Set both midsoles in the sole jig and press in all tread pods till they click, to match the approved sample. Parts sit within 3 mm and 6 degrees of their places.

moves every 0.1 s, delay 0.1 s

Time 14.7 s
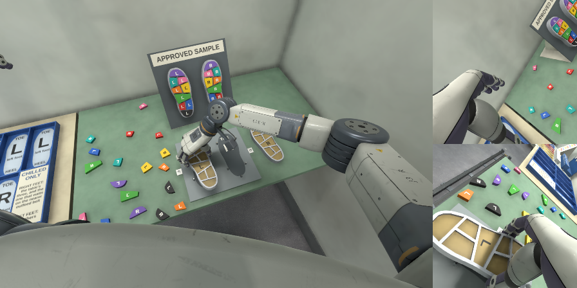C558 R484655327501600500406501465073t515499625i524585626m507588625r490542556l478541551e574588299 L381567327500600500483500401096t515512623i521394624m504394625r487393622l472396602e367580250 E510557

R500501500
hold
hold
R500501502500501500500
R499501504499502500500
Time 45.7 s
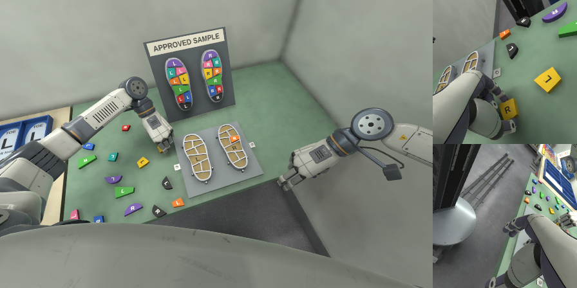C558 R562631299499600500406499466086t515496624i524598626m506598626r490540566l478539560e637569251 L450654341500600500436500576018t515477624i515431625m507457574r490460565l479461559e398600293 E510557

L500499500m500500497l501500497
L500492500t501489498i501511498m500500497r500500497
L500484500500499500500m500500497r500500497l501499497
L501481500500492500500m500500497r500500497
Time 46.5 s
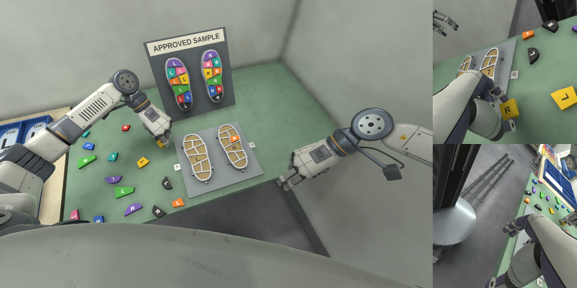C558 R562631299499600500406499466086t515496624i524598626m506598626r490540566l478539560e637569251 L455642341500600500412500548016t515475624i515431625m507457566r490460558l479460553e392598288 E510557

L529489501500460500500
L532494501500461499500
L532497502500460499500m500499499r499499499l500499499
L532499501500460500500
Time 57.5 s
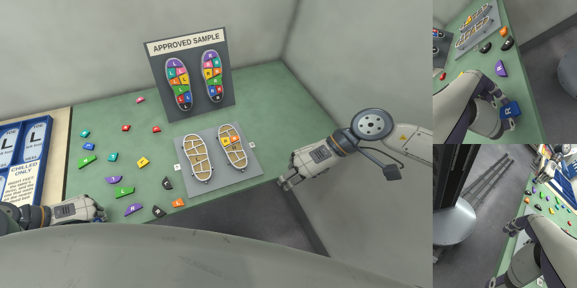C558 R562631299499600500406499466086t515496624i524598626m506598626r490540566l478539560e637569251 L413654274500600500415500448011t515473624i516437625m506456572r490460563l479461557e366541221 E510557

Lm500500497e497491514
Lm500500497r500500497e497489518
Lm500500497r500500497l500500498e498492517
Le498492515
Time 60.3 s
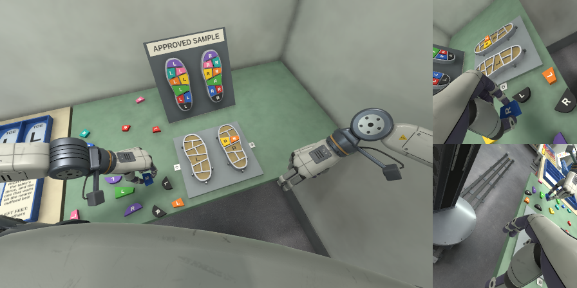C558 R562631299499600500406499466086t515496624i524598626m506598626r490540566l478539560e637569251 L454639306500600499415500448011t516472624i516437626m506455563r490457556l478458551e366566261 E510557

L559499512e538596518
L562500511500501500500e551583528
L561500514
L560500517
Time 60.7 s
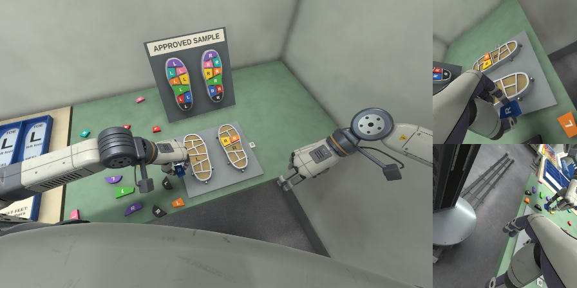C558 R562631299499600500406499466086t515496624i524598626m506598626r490540566l478539560e637569251 L476639311500600499414500448011t516472624i516437626m506455563r490457556l478458551e379595268 E510557

L558500521
L556500524
L552502525
L548504524
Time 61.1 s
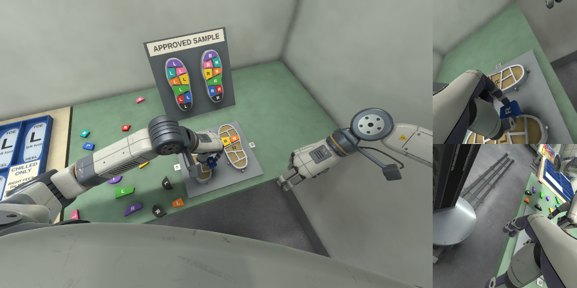C558 R562631299499600500406499466086t515496624i524598626m506598626r490540566l478539560e637569251 L504639321500600499414500449011t516472624i516437626m506455563r490457556l478458551e410615286 E510557

L535507517501500500500
L519509509
L507508504
hold
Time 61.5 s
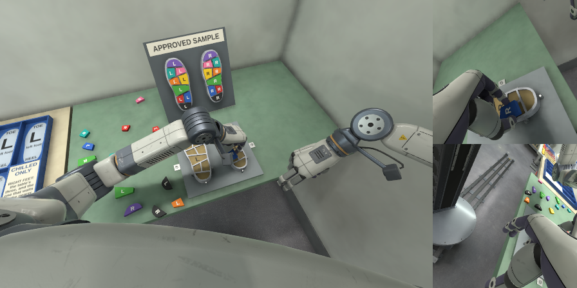C558 R562632299499600500406499466086t515496624i524598626m506598626r490540566l478539560e637569251 L516642328500600500414499449011t516472624i516437626m506455563r490457556l478458551e421617290 E510557

hold
L500500500
hold
L500503500501501500500
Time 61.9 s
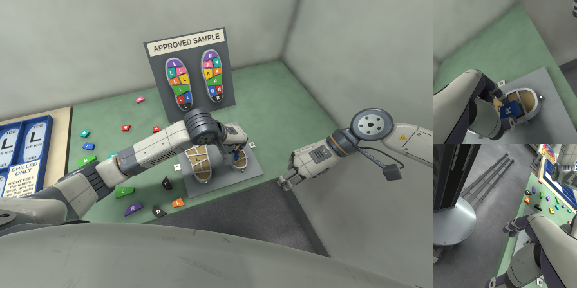C558 R562631299499600500406499466086t515496624i524598626m506598626r490540566l478539560e637569251 L517643328500600500414500449011t516472624i516437626m506455563r490457556l478458551e421618290 E510557

L500507501501502499500
L500509501501502499500
L500508500
L500506500
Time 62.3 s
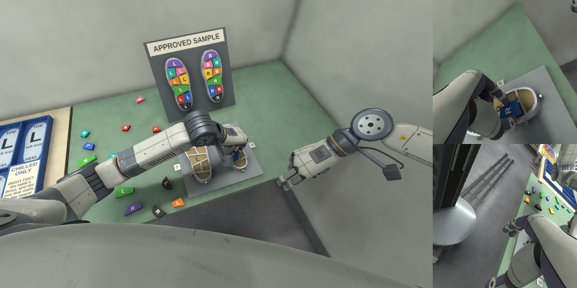C558 R562631299499600500406499466086t515496624i524598626m506598626r490540566l478539560e637569251 L517645328501600501413501450011t516473624i516437626m506455563r490457556l478458551e420618289 E510557

L500503500t500490498i501511497
L500501500t500496499i500504499
Lt500501500i500499500
Lt500502500i500497500
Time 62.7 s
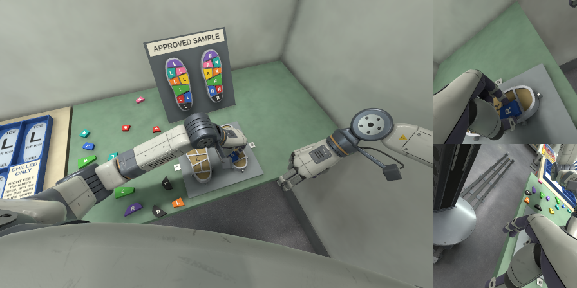C558 R562631299499600500406499467086t515496624i524598626m506598626r490540566l478539560e637569251 L517647328501600501413502451012t516473624i515437626m506455563r490457556l478458551e420618288 E510557

Lt500504500i500495500
Lt500506500i500492499m500501504r500500503l500502503
Lt500504500i500494499r500501504l500501503
Lt499500500i500497500m500500507r500503505l501502506
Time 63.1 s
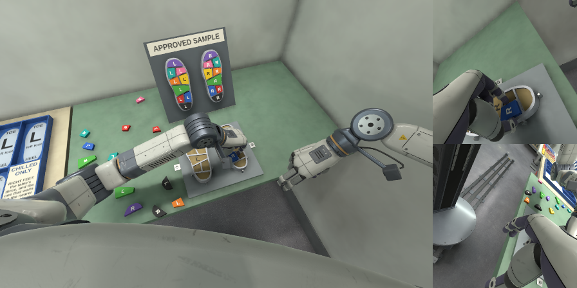C558 R562631299499600500406499467086t515496624i524598626m506598626r490540566l478539560e637569251 L517647328501600501413502451019t515477624i515432626m506455563r490457557l478458551e420618288 E510557

Lt500498500m500500506r500502505l501501503
L500495500i500501500m500500506r500500504
L501489500m500500502r500499503l500500502
L503488503502500497500m500500502r500500502
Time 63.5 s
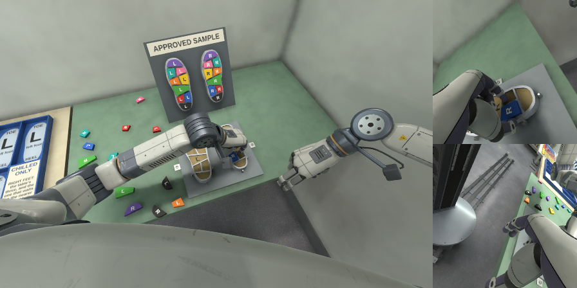C558 R562631299499600500406499466086t515496624i524598626m506598626r490540566l478539560e637569251 L517646328501600501413501451020t515477624i515428626m506456571r490460563l479460556e420618289 E510557

L506492505503500493500m500500502r500500502
L507498507504500491500l500500502
L507502508504500492500r500500501
L505508506503500495500
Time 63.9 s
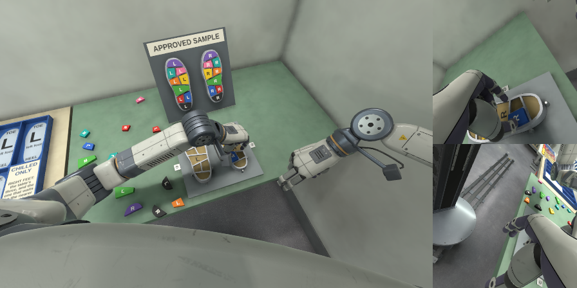C558 R562631299499600500406499466086t515496624i524598626m506598626r490540566l478539560e637569251 L520643331511599506414512451019t515477624i515429625m506456574r490459565l478460558e419619287 E510557

L503512502
L501514499500500499500
L500519499
L500521500t501500501
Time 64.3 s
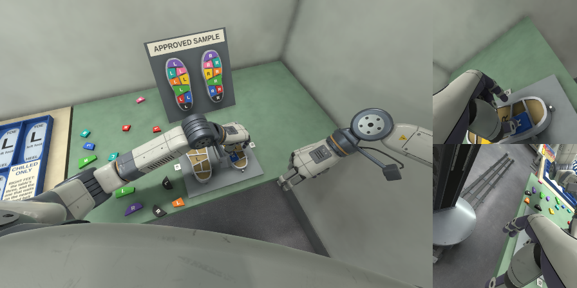C558 R562631299499600500406499466086t515496624i524598626m506598626r490540566l478539560e637569252 L521645332514599508414516451019t514477624i515429625m506456574r490459566l478460559e419620287 E510557

hold
hold
L501505501
L499493502t502504502i500498500
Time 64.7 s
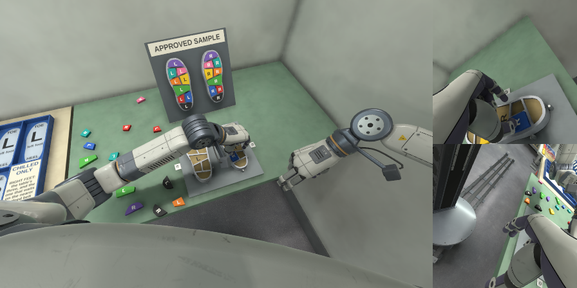C558 R562632299499600500406499466086t515496624i524598626m506598626r490540566l478539560e638569252 L521645332513599508414515451018t514476623i515429625m506456574r490459566l478460559e420619288 E510557

L490487505500502499500t503506502
L476485507500503500500t501503500
L458491511500505501500
L445496516499507501500t499500499
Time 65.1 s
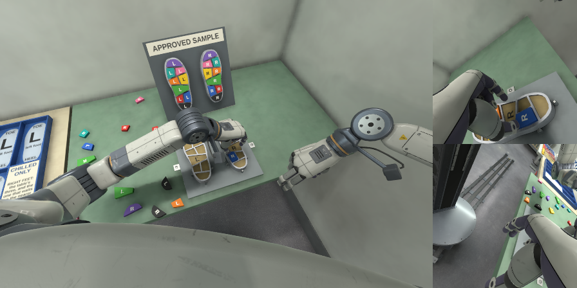C558 R561631298499600500406499467086t515496624i524598626m506598626r490540566l478539560e637569251 L516641333513599506413514453024t516480625i515427625m506456574r490459566l478460559e414616288 E510557

L440499519499508502500
L438499520499508502500
L440499518499508502500
L439500518499508502500
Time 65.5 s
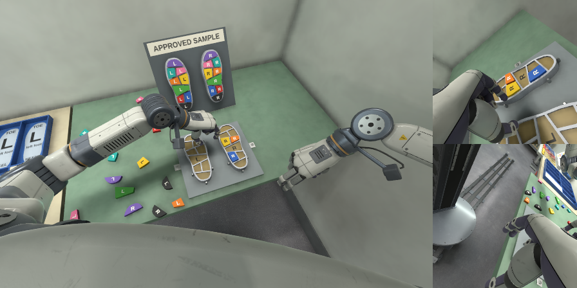C558 R562631298499600500406499466086t515496624i524598626m506598626r490540566l478539560e637569251 L488639341510599504407511464024t515480624i515427625m506456574r490459566l478460559e392600285 E510557

L440500518499508502500
L440501518499508503500
L439501518499508503500
L440500518499508502500
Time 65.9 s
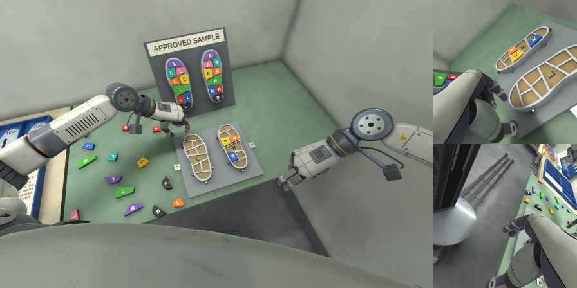C558 R562631299499600500406499467086t515496624i524598626m506598626r490540566l478539560e637569251 L462640349507600502403507475024t515480624i515427625m506456574r490459566l478460559e382591282 E510557

L440500518499508503500
L439500518499508503500
L440500518500508503500
L441501518500508503500
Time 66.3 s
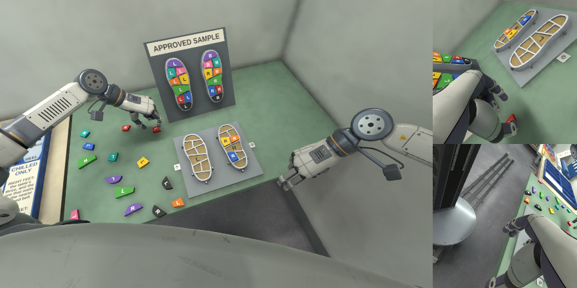C558 R562631299499600500406499467086t515496624i524598626m506598626r490540566l478539560e637569251 L436639357504600500401504486024t515480624i515427625m506456574r490459566l478460559e380587282 E510557

L444503517500508503500
L451505515500507502500
L466507511500505502500
L481509506500503502500
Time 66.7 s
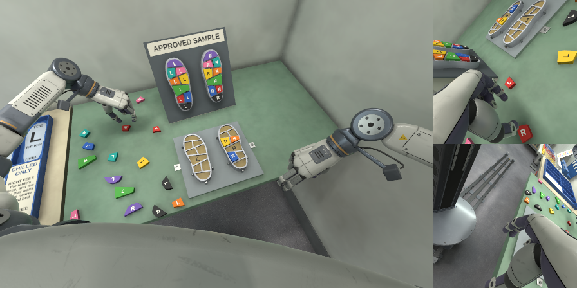C558 R562631299499600500406499467086t515496624i524598626m506598626r490540566l478539560e637569251 L415640363502600500400502496024t515480624i515427625m506456574r490459566l478460559e382586286 E510557

L492507502
hold
hold
hold
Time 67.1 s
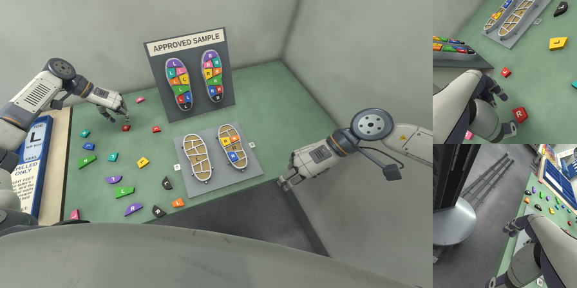C558 R562631299499600500406499466086t515496624i524598626m506598626r490540566l478539560e637569251 L410643364500600500400500498024t515480624i515427625m506456574r490459566l478460559e384586288 E510557

L500511500500503501500
L500521500500505501500
L501523501
L500519501
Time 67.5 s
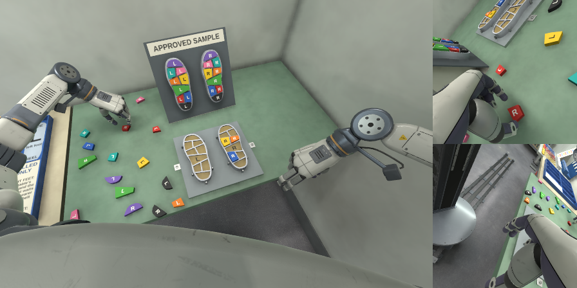C558 R562631299499600500406499466086t515496624i524598626m506598626r490540566l478539560e637569251 L410649364500600500400500503024t515480624i515427625m506456574r490459566l478460559e387589290 E510557

L500514500
L500510499t500494500i500505500
Lt500488500i500511500
L500502500t500488500i500511500
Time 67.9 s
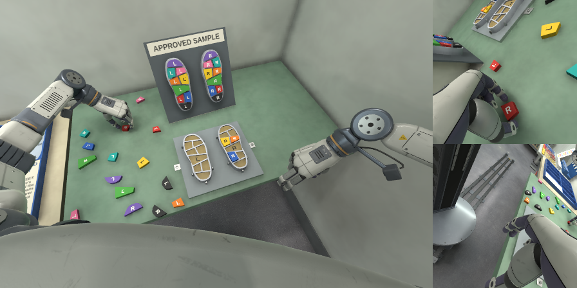C558 R562631299499600500406499466086t515496624i524598626m506598626r490540566l478539560e637569251 L410654364499600500400499503020t515478624i515429625m506456574r490459566l478460559e388590290 E510557

Lt500498499i500503499
Lt500495498i501506498m500500498r500500498l501500499
Lt500490497i501510497m500500497r500500497l501500497
L500499500t501489497
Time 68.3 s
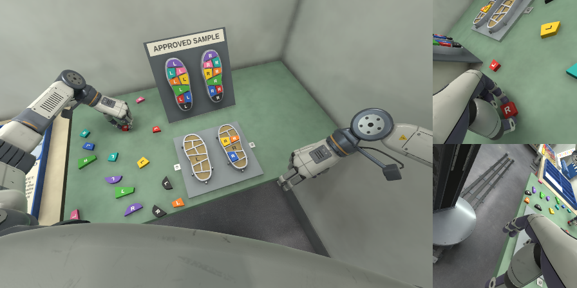C558 R562631299499600500406499466086t515496624i524598626m506598626r490540566l478539560e637569251 L410654364499600500400499503012t515473624i516435625m506456573r490459565l479460559e388590290 E510557

L500492500m500500497r500500497
L500483500500499500500t501489497i501510497m500500497r500500497l501500498
L504476499500495500500t501490498m500500497l501499498
L510474497500489500500m500500497r500500497l500500498e483488486
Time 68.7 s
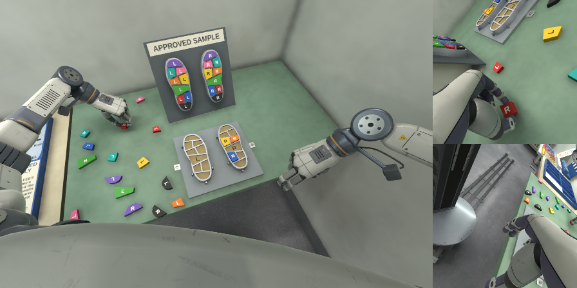C558 R562631299499600500406499466086t515496624i524598626m506598626r490540566l478539560e637569251 L410648364499600500400499500011t515472624i515435625m507456569r490459561l479460555e385588288 E510557

L526475492500481500500i502510497m500500497l500500498
L544478486500476500500
L556486482500474499500m500500497r500499497l500499498
L559494482500473499500
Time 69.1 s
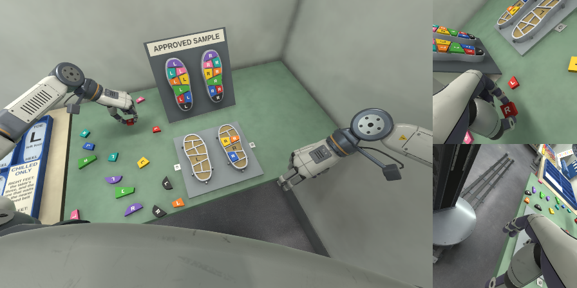C558 R562632299499600500406499467086t515496624i524598626m506598626r490540566l478539560e637569252 L427639359499600500405499468011t515472624i516436625m507456566r490459558l479460553e377584279 E510557

L559500482500473499500
L560501482500474499500m500499498r499499499l500499499
L559500482500474499500
L560500482500473499500
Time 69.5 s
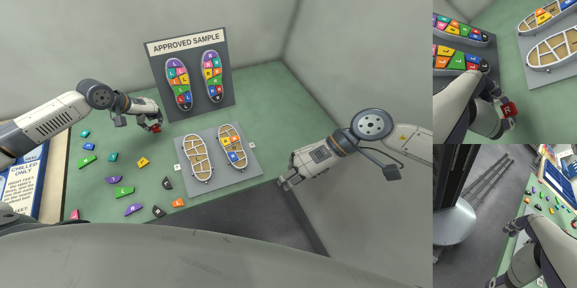C558 R562632299499600500406499466086t515496624i524598626m506598626r490540566l478539560e637569251 L448639353499600499421499439012t515472624i516436625m507455563r490458556l478459551e376584276 E510557

L559500483500473500500
L559500483500473500500
L558499484500473500500
L557499484500473500500
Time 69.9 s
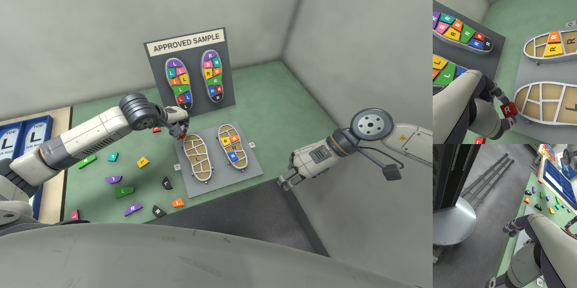C558 R562632299499600500406499466086t515496624i524598626m506598626r490540566l478539560e637569251 L477639344500600499454499411012t515472624i516436625m507455563r490458556l478458551e394604283 E510557

L557499484501473500500
L558500483501473500500
L558500483500473500500
L558501483500473501500
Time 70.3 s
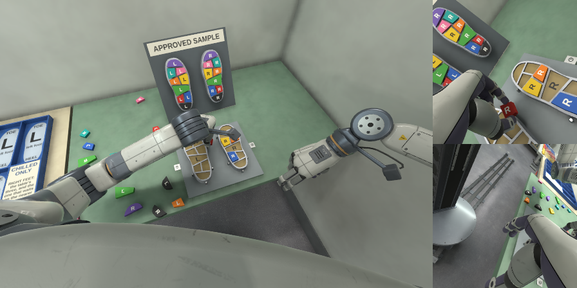C558 R562632299499600500406499466086t515496624i524598626m506598626r490540566l478539560e637569251 L499639338501600499487500401012t515472624i516436625m507455563r490458556l478458551e416617287 E510557

L555503483500475501500e576512503
L548505485500479501500e564505499
L533508490500484500500e544503496
L518509495500490500500e525503495
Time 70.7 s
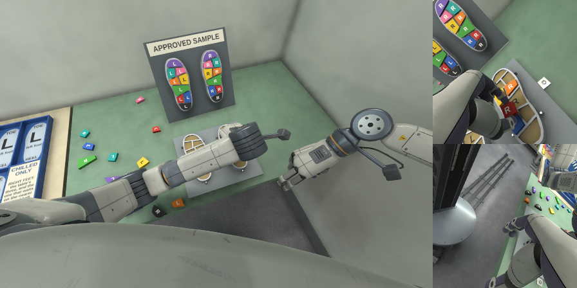C558 R561632299499600500406499466086t515496624i524598626m506598626r490540566l478539560e637569251 L521641331501600500524500403012t515472624i516436625m507455563r490458556l478458551e452624288 E510557

L506507498
L501503499500499500500
hold
L500500500
Lt502489497r500499499
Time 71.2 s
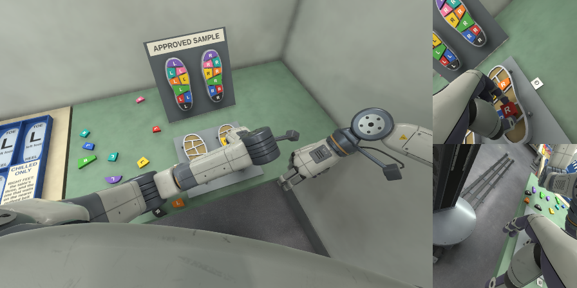C558 R562631299499600500406499466086t515496624i524598626m506598626r490540566l478539560e637569251 L523643330500600500528500404012t515472624i516436625m507455563r490458556l478458551e455624287 E510557

L501504501500499500500
L501509501501499501500
L500510500501499501500
L500508500
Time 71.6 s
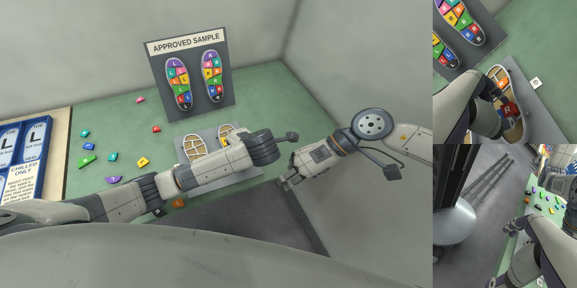C558 R562631299499600500406499467086t515496624i524598626m506598626r490540566l478539560e637569251 L524645330499600501529501404012t516472624i516435625m507455563r490457556l478458551e455625286 E510557

L500505500
L500503500t501492498i501508498
Lt500497500i500503500
Lt500501500i500499500
